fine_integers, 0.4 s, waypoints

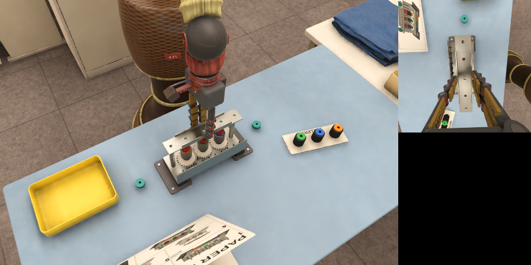R 630 61 156, 0 0 -100, -92 -40 0, 39. Base. Camera 1100 -5 817, -56 6 -82, 12 99 0
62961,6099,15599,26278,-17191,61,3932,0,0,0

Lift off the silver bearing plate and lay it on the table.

68599,9519,17009,26276,-17192,51,2960,-8,-1,-1
